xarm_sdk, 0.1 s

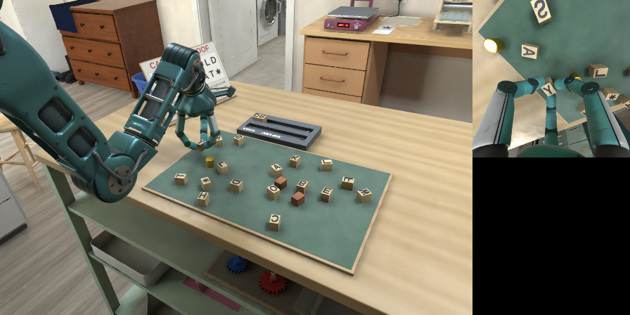R 486 8 53, 0 0 -100, -91 -41 0, 22, tips 0 -21 152, 13 8 150, -19 11 151. Base. Camera -90 -481 494, 69 46 -55, 52 -85 -6
arm.set_servo_cartesian([486.1, 8.2, 52.6, 180.0, -0.1, -65.6])
arm.set_gripper_position(127)
arm.move_thumb(0.0, -21.2, 151.7)
arm.move_index(13.3, 7.7, 149.7)
arm.move_middle(-18.7, 10.8, 151.5)
base.move(0.0, 0.0, 0.0)

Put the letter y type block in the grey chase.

arm.set_servo_cartesian([496.6, -5.0, 65.7, 178.7, -0.5, -60.8])
arm.set_gripper_position(44)
arm.move_thumb(0.0, -18.1, 150.6)
arm.move_index(12.8, 7.8, 149.6)
arm.move_middle(-14.6, 8.9, 149.8)
